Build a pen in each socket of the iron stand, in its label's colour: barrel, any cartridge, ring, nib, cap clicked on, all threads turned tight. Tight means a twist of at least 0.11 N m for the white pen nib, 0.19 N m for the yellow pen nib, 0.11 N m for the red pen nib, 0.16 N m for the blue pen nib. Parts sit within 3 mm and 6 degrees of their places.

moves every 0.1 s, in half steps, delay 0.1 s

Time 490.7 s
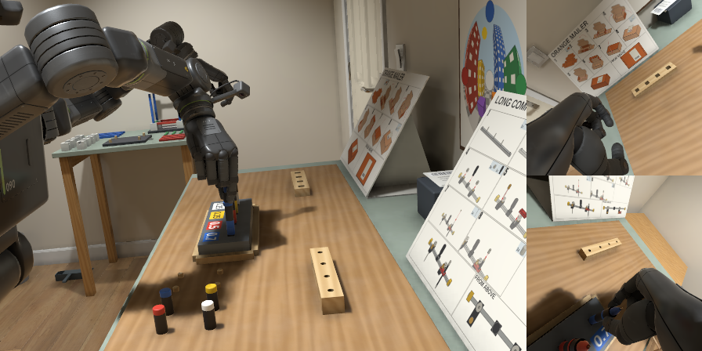C514 R477562476500600500534500406004t515534624i516559626m506545563r490543556l478542551e437495430 L465538603500600500400500500015t517474607i517432608m506457574r491460566l479461559e379527634

R497498497
hold
hold
R497498500500498500500t504511497
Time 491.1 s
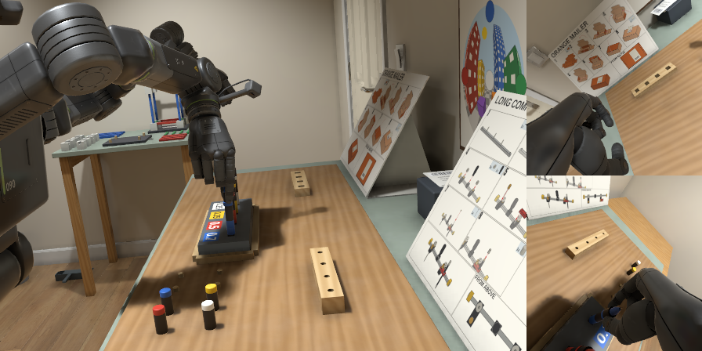C514 R477561476500600500523500403004t515534624i516559626m506545563r490543556l478542551e437495433 L465538603500600500400500500015t517474607i517432608m506457574r491460566l479461559e379527634

R497498500500494500500t501505499i500495499
R498498499500482500500t499500500i500501500
R498498496502444501500t500499500
R498498496502406501500t500498500i500501500e479484437
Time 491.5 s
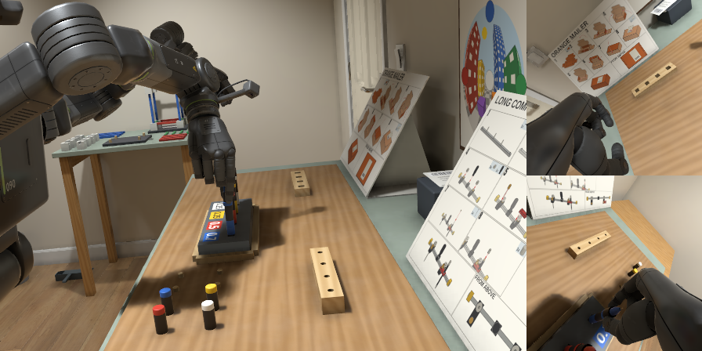C514 R477561476500600500528500404005t515533624i516560626m506545563r490543556l478542551e437495432 L465538603500600500400500500015t517474607i517432608m506457574r491460566l479461559e379527634

R497498497500384500500t500498500i500502500
R497498497501382498500t500497500i500503500
R497498497500380500500i500505500m500500502r500499501l500499501e463514393
R498498499500380500500i499503500m500501504r500499502l500498504
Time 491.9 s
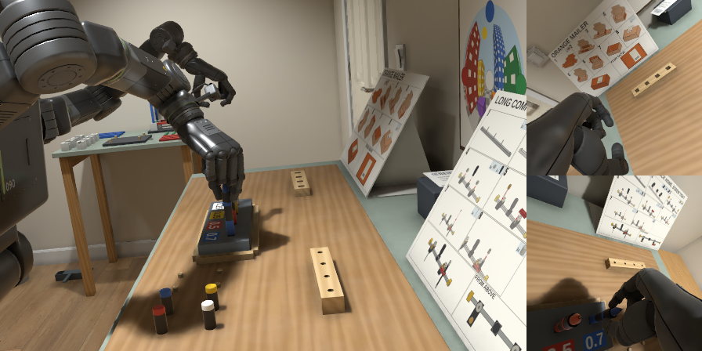C514 R477561476500600500585500447009t515530624i516562626m506545563r490543556l478542551e432493416 L464538603500600500400500500015t517474607i517432608m506457574r491460566l479461559e379526635

R498498499500384500500m500499505r500498506l500499503e460532406
R498498499503390500500m500498507r500499504l501498503e460530419
R500498497503400500500r500497504l501499504
R500498497503410500500m500501503r500498504
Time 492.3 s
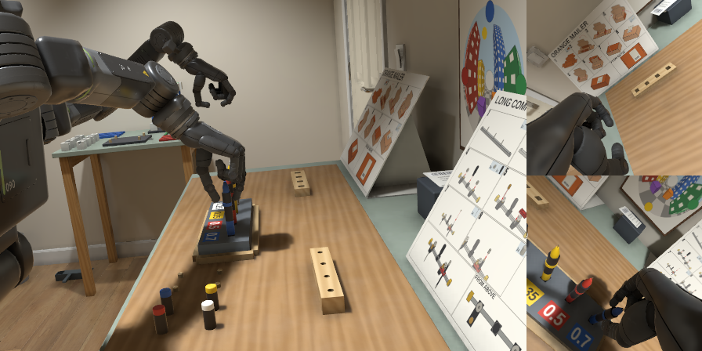C514 R477562476499600499597501526011t515529624i515566626m506544568r490541561l478540555e424499397 L465538603500600500400500500015t517474607i517432608m506457574r491460566l479461559e379527635

R500498497502416501500m500500502l500501503e491536470
R501498498500416500500m500500502l500500502e503552480
R501498498501418498500r500501501e517584488
R500500497500416500500m500500502r500501501e528606500
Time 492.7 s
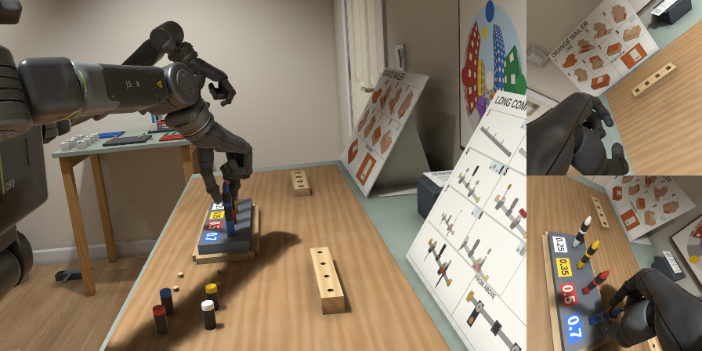C514 R477561477500600499564501577011t515529624i515566626m507544572r490539565l478539559e423507390 L464538603500600500400500500015t517474607i517432608m506457574r491460566l479461559e379526635

R499498494500404500500r500501501e541602528
R498502496500392500500
R498500499500384500500
R497496500501384498500
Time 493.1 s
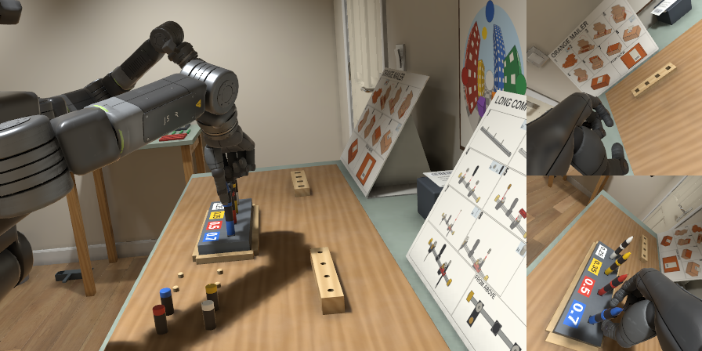C514 R477562476500600499504501600011t515529624i515566626m507544574r490540566l478539560e430526395 L465538603500600500400500500015t517474607i517432608m506457574r491460566l479461559e379526635

R497496500501420498500
R497496500500466500500
hold
R498498496
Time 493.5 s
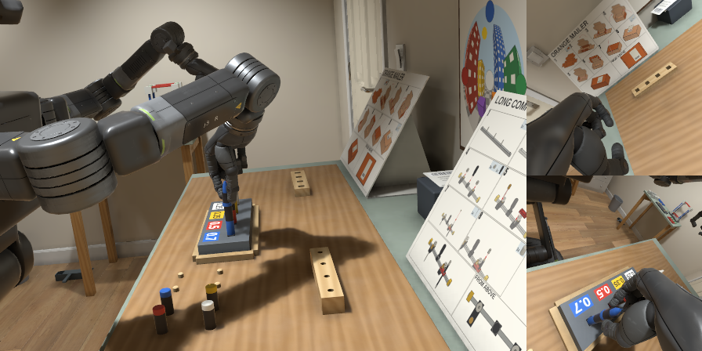C514 R477561477500600500450500586011t515529624i515566626m507544574r490540566l478539560e437528406 L465538603500600500400500500015t517474607i517432608m506457574r491460566l479461559e378526635

hold
hold
R498498499500506500500t500502500i500496499
R498498499500512500500t500505500i500493499
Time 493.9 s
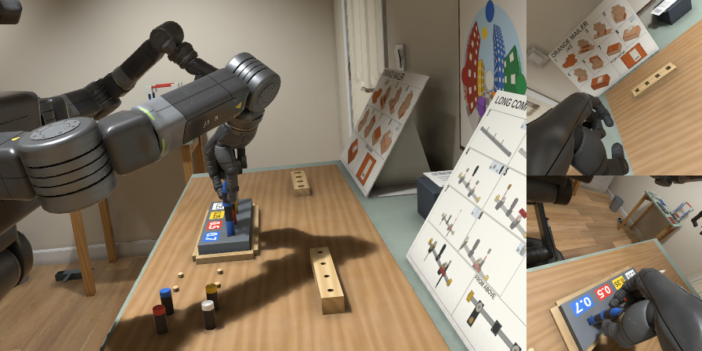C514 R477561476500600500450500587011t515529624i515566626m507544574r490540566l478539560e437528407 L465538603500600500400500500015t517474607i517432608m506457574r491460566l479461559e379526635

R497498497500514500500i500494500
R497498497501514498500t500504500i500496500
R498498499501514498500t500501499i500499499
R500498497500522500500t501506498i501495498m500500498r500500499l501501499
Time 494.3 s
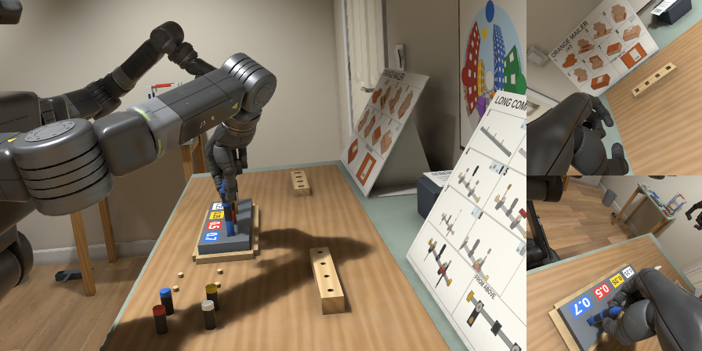C514 R477561476500600500458500591005t515532625i515560626m507544574r490540566l478539560e436528405 L465538603500600500400500500015t517474607i517432608m506457574r491460566l479461559e379526635

R500498497500554500500t501510497i501491497m500500497r500500497l501501497e474490456
R497498497500590500500m500500497
R495498496500606500500t501510497i501491497m500500497r500500497l501500497
R497498497501602498500t503510497m500500497r500500497
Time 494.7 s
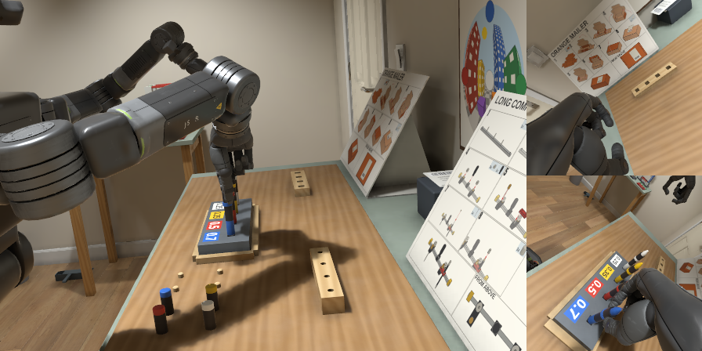C514 R477562476500600499493501600003t514533624i516559625m507544572r490540563l479540557e431527397 L465538603500600500400500500015t517474607i517432608m506457574r491460566l479461559e379527635

R498498499501598498500m500500497l500500498
R497498500501596498500m500500497r500500497l500500498e480456484
R497498500500594500500m500500497l500500498
R498498499502594501500m500500497r500501497l500501498e507476513
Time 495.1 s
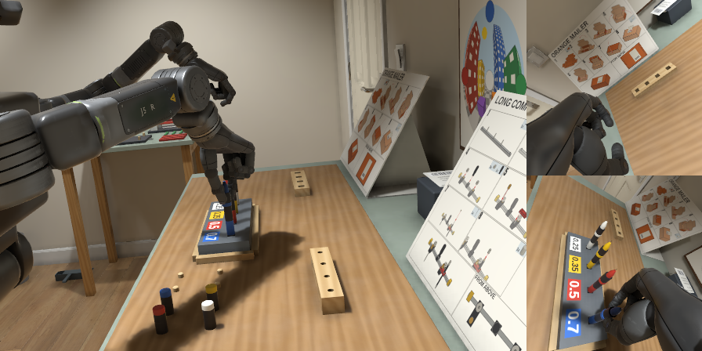C514 R477562476500600499559501581003t514533624i516559625m507544568r490540560l479540555e425521389 L465538603500600500400500500015t517474607i517432608m506457574r491460566l479461559e379527635

R498498499502596501500
R498498499500604500500m500500497l500501498
R498498499498612499500r500501499
R500498500498616499500e549468586
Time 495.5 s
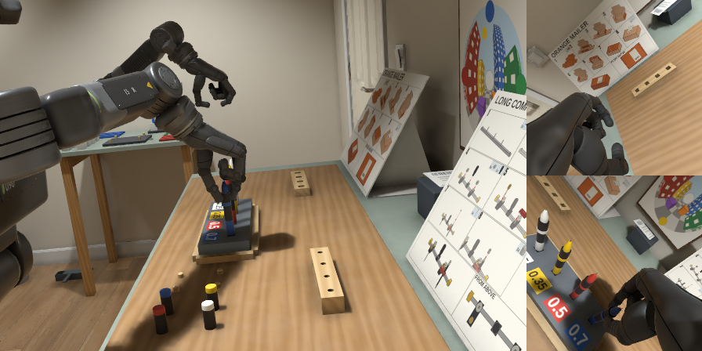C514 R477562476499600500596501526003t514533624i516559625m507544565r490541557l478541552e428516394 L465538603500600500400500500015t517474607i517432608m506457574r491460566l479461559e379526635

R500498500500616500500
R498498499499616502500m500501499r499501499l500501499e541464602
R496500499499616502500e525436610
R496498499499616502500e508412614
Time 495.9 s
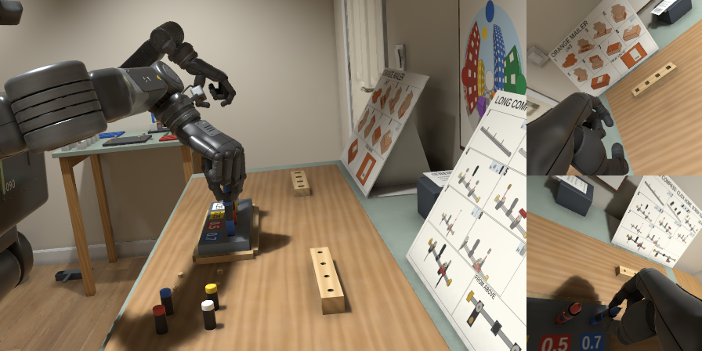C514 R477562476500600501586501449003t514533624i516559625m507545563r490542557l478541551e437510412 L465538603500600500400500500015t517474607i517432608m506457574r491460566l479461559e379527635

R497496497499614502500e500426608
R497496497499582502500e500458580
R498498499500538500500
Rt504506498i501494498r500501500
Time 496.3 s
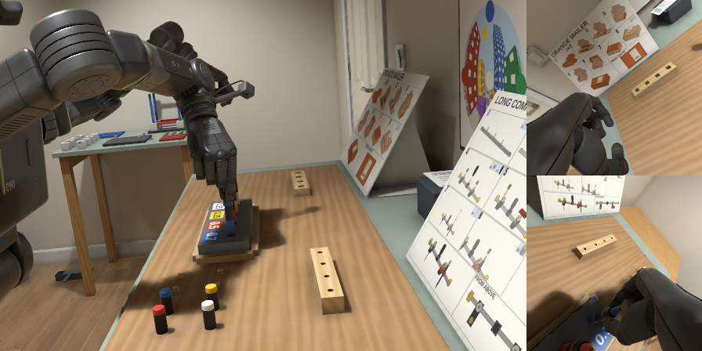C514 R477562476500600500530500405004t514533624i516559625m507545563r490542556l478542551e437496431 L464538603500600500400500500015t517474607i517432608m506457574r491460566l479461559e379527634

R497498497t504503499i500497499m500500501l501500501
Rm500499502r500500502l501499502
Rm500499503r500499502
Rt502504499i500497499
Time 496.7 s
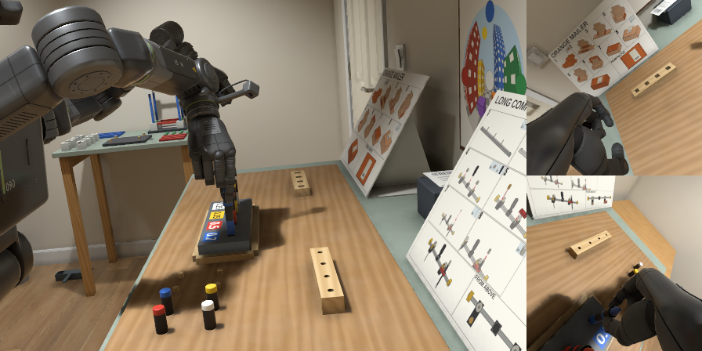C514 R477562476500600500526500404005t515533624i516560625m507545564r490543557l478542551e437496432 L465538603500600500400500500015t517474607i517432608m506457574r491460566l479461559e379526634

R497498500500498497500t500501500i500499500m500501500r500500499
R496498499502496494500t500499500i500499500m500500498l500501499
R494498498505488484500i500501500m500500498
R493498497510480472500t500498500i500501500m500500499r500501499
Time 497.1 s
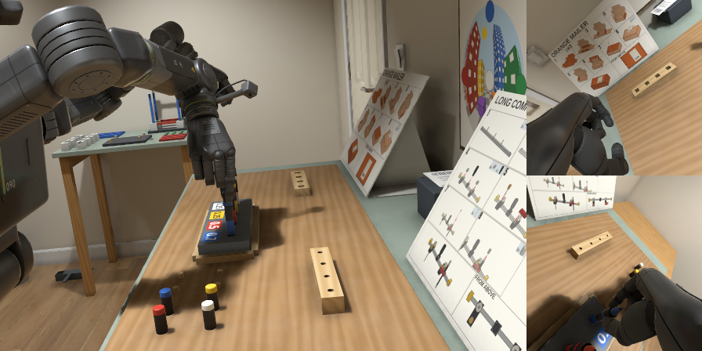C514 R477562477502600501528500404006t515532624i515561625m507545564r490542557l478541552e437496431 L465538603500600500400500500015t517474607i517432608m506457574r491460566l479461559e379526635

R491498492517468457500t500498500i500502500
R490500490525458446500
R490502487535452441500i500502500m500500502r500499501l500499501
R490506487540450440500t500499500i500502500m500499505r500498503
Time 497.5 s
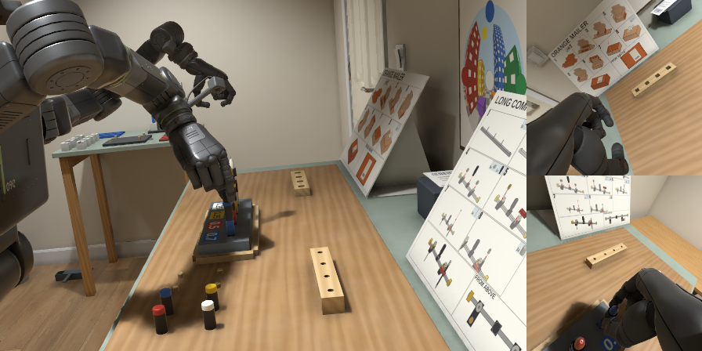C514 R477562476528595515547500412009t515530624i516562625m507545563r490543557l478542551e433494419 L465538603500600500400500500015t517474607i517432608m506457574r491460566l479461559e379526635

R492508488548448444500m499499504r500499503l501498504
R492508491554448449500i500502500m499498505r500499507l501497504e442614356
R495508491556448453500m500498504l501499505e420658354
R500506487557454458500i499501500m500499504r500499505e406662381
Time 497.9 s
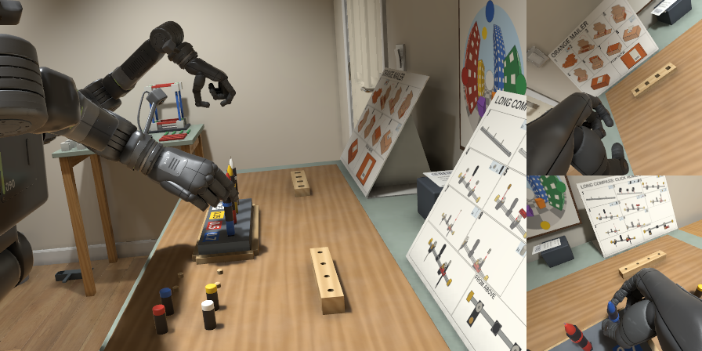C514 R476562476547567557576502435010t515529624i516565625m506543568r490541561l479539555e424507392 L464538603500600500400500500015t517474607i517432608m506457574r491460566l479461559e379527634

R503506484552458464500t500499501r500500502l500500503e404628412
R503508487540468476500m500501502e425600450
R503508493530476485500e443592472
R504506495526480490500e450594486
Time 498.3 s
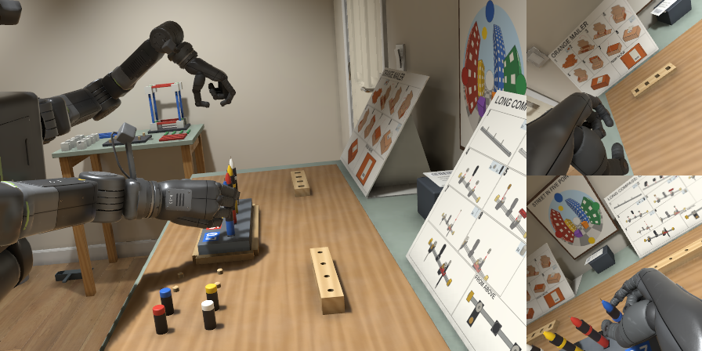C514 R476562476538531587592500460011t515528625i515566625m506542572r490541566l479539559e407534373 L464537603500600500400500500015t517474607i517432608m506457574r491460566l479461559e379526635

R503504493518486491500m500501501
hold
hold
hold
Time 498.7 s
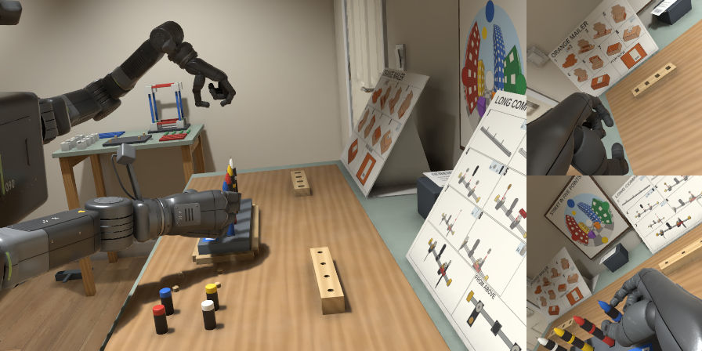C514 R476563475530518594595500470011t515528625i515566625m507543573r490541566l479539559e400547371 L464538603500600500400500500015t517474607i517432608m506457574r491460566l479461559e379527635

hold
hold
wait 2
R500498497502500501500e494510501
R501498496e493512499
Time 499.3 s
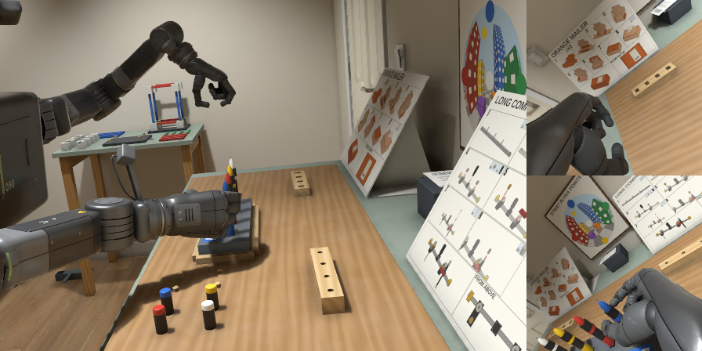C514 R476563475530518594595500470012t515528625i515566625m507543574r490541566l479539559e400547371 L464538603500600500400500500015t517474607i517432608m506457574r491460566l479461559e379527635

hold
hold
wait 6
Rt500506500i501495500
hold
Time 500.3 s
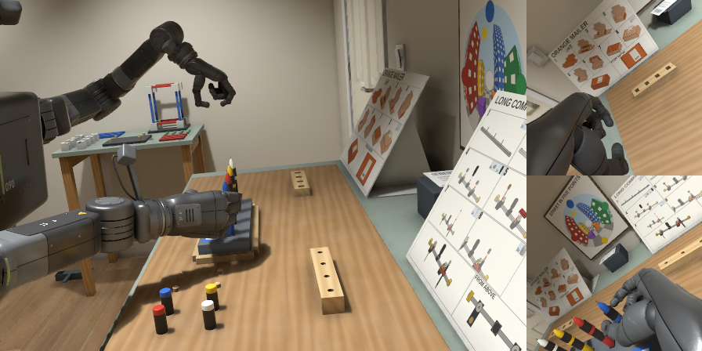C514 R477563475530517594595500470012t515528625i515566625m507543574r490541566l479539559e399548371 L464538603500600500400500500015t517474607i517432608m506457574r491460566l479461559e379526635

Rt500506500i501495500
Rt500506500i500495500
Rt501509497i501492497
Rt503524490i504477490m500500498r500500498l500501498
